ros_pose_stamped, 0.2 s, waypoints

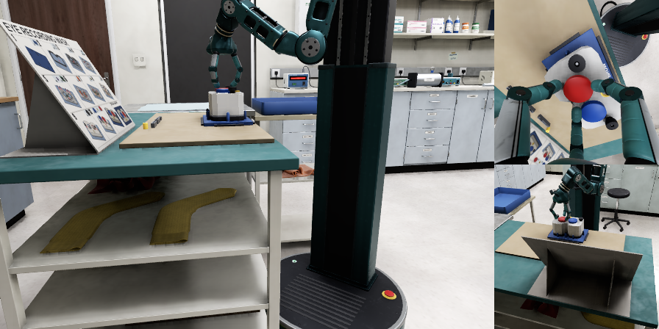R 186 -344 996, 0 -3 -100, 27 96 -3, 54, tips 0 -36 152, 30 18 152, -30 17 152. Base. Camera 1046 402 1014, -77 -58 -26, -60 80 -1
pose: {position: {x: 0.1858, y: -0.3438, z: 0.9959}, orientation: {x: 0.137, y: 0.990, z: -0.014, w: 0.003}}
gripper: {position: 0.0537}
thumb: {thumb_x: 0.0000, thumb_y: -0.0356, thumb_z: 0.1523}
index: {index_x: 0.0303, index_y: 0.0175, index_z: 0.1523}
middle: {middle_x: -0.0302, middle_y: 0.0174, middle_z: 0.1520}
base: {forward: 0.0000, left: 0.0000, turn_left: 0.000}

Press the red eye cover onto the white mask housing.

pose: {position: {x: 0.1995, y: -0.3582, z: 0.9971}, orientation: {x: 0.132, y: 0.991, z: -0.004, w: 0.001}}
gripper: {position: 0.0551}
thumb: {thumb_x: 0.0000, thumb_y: -0.0366, thumb_z: 0.1523}
index: {index_x: 0.0308, index_y: 0.0182, index_z: 0.1522}
middle: {middle_x: -0.0312, middle_y: 0.0184, middle_z: 0.1520}
base: {forward: 0.0001, left: 0.0000, turn_left: 0.000}
